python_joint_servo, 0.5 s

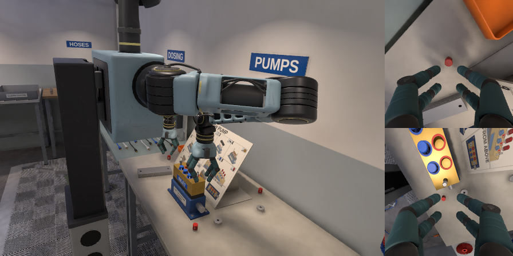R joints 93 41 -119 140 -110 71 -58, 263 -113 982, 0 0 -100, 94 -35 0, 27, tips 19 -22 131, 19 22 131, -19 22 131, -19 -22 131. L joints 58 78 -98 111 -114 56 1, 344 358 864, 0 0 -100, 77 -64 0, 28, tips 19 22 131, 19 -22 131, -19 -22 131, -19 22 131. Torso joints 805. Base. Camera -144 -723 1410, 48 82 -32, 87 -49 5
right.servo_j([1.629, 0.718, -2.079, 2.449, -1.915, 1.241, -1.009])
right.gripper.move(0.027)
right.move_thumb(0.019, -0.022, 0.131)
right.move_index(0.019, 0.022, 0.131)
right.move_middle(-0.019, 0.022, 0.131)
right.move_ring(-0.019, -0.022, 0.131)
left.servo_j([1.008, 1.365, -1.714, 1.941, -1.983, 0.985, 0.012])
left.gripper.move(0.028)
left.move_thumb(0.019, 0.022, 0.131)
left.move_index(0.019, -0.022, 0.131)
left.move_middle(-0.019, -0.022, 0.131)
left.move_ring(-0.019, 0.022, 0.131)
torso.move(0.805)
base.move(0.000, 0.000, 0.000)

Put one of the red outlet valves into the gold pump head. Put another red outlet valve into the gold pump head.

right.servo_j([1.431, 0.907, -2.285, 2.417, -2.301, 1.135, -1.478])
left.servo_j([1.056, 1.361, -1.768, 1.939, -1.979, 0.976, 0.017])
